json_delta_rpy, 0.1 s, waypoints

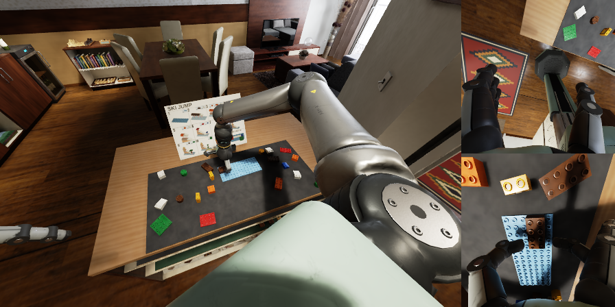R 550 -282 49, -2 2 -100, 98 -20 -2, 42, tips 0 -30 128, 23 101 131, 0 29 130, -23 101 131. L 351 250 384, 0 -1 -100, 0 -100 1, 126, tips 0 76 145, 23 -74 147, 0 -74 147, -23 -74 147. Base. Head -33 48. Camera 122 -43 688, 56 -36 -74, -54 -84 0

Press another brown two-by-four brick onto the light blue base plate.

{"right": {"position": {"x": 5.4, "y": 8.7, "z": 27.2}, "rotation": {"roll": 0.0, "pitch": 0.0, "yaw": 12.5}, "grip": 0.35, "thumb": {"thumb_x": 0.0, "thumb_y": -1.1, "thumb_z": 0.0}, "index": {"index_x": 0.0, "index_y": 2.6, "index_z": -2.5}, "middle": {"middle_x": 0.0, "middle_y": 0.9, "middle_z": 0.0}, "ring": {"ring_x": 0.0, "ring_y": 2.6, "ring_z": -2.5}}, "left": {"position": {"x": -0.6, "y": 0.0, "z": 0.0}, "rotation": {"roll": 0.3, "pitch": -0.1, "yaw": 0.0}}, "base": {"forward": 0.2, "left": 0.3, "turn_left": 0.0}, "head": {"pan": 0.9, "tilt": -0.2}}
